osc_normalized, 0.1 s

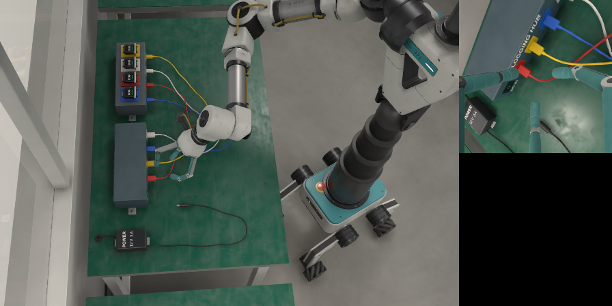R 677 -235 91, 43 -21 -88, -78 40 -48, 55, tips 0 -34 200, 29 17 199, -29 17 199. Base. Camera 941 398 1544, -28 -35 -89, -85 52 6

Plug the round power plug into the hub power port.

[-0.001, 0.063, 0.001, 0.046, 0.094, 0.004, 0.37, 0.000, 0.000, 0.000, 0.000, 0.000, 0.000, 0.000, 0.000, 0.000, 0.000, 0.000, 0.000]
